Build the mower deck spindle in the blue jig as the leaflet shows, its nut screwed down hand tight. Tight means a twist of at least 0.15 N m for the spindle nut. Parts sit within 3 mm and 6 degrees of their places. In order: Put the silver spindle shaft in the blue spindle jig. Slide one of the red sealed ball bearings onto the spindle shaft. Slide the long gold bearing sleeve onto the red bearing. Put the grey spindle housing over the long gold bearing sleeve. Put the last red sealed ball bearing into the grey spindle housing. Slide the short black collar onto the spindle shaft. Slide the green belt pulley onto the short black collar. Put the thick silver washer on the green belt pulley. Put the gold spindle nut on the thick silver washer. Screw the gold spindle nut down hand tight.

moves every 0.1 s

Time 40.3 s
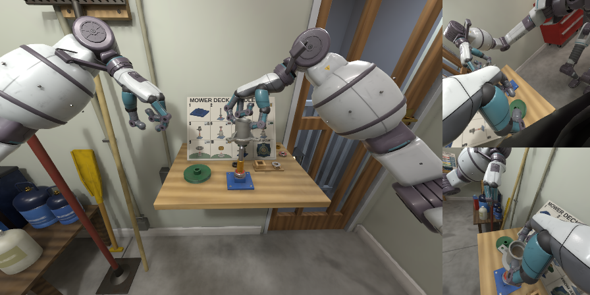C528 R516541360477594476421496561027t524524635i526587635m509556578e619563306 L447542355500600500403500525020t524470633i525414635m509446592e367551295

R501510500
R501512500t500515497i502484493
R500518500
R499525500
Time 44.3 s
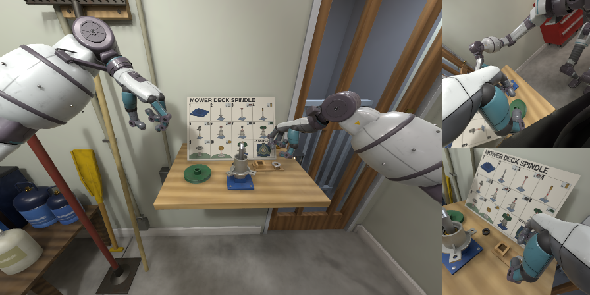C528 R557575378470595492471499596020t524530635i525585634m509554589e645575277 L447542355500600500403500525020t524470633i525414635m509446592e367551296

R536506512500520498500
R534507514500520498500
R533508515500520498500
R531508518500520498500
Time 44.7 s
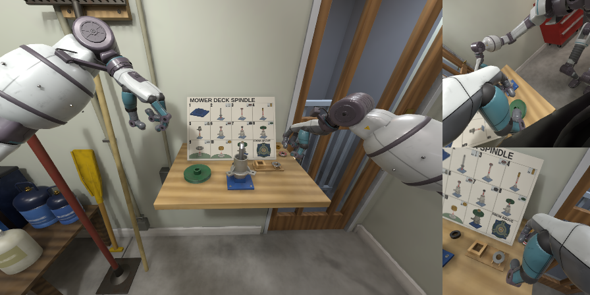C528 R569577383470595499496499600029t524524634i525593635m509554593e649573272 L447542355500600500403500525020t524470633i525414635m509446592e367551296

R526509522499520498500
R517512529499519498500
R507514535500517498500
R496518539500514498500
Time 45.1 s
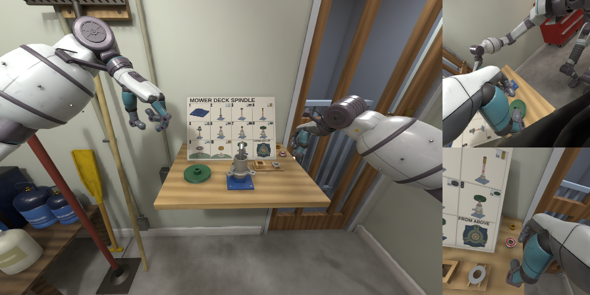C528 R580582396472596507526501597030t524524634i525593635m509554593e646574277 L447541355500600500403500525020t524470633i525414635m509446592e367551296

R490519539500511498500
R490519528500507498500
R494514515501504499500
R497508505
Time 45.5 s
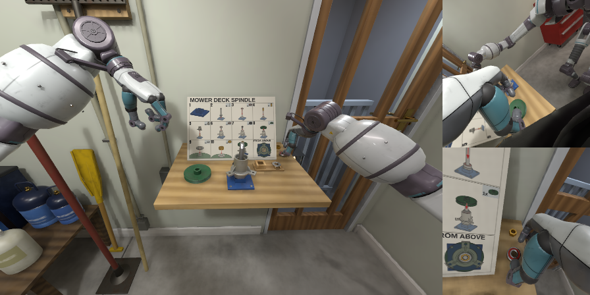C528 R577589407474596509537501593030t524524634i525593635m509554593e639577285 L447542355500600500403500525020t524470633i525414635m509446592e367551295

hold
hold
hold
hold
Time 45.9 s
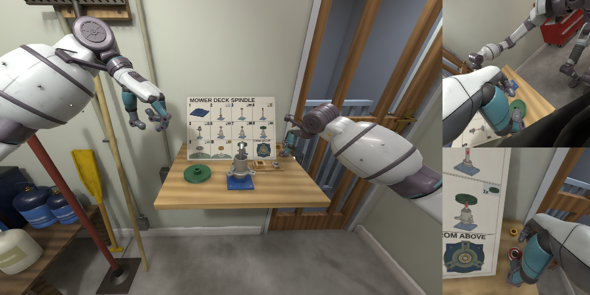C528 R577590408474596510537500593030t524524634i525593635m509554593e638578285 L447542355500600500403500525020t524470633i525414635m509446592e367551296

hold
R499506501
R499512501
R499517501
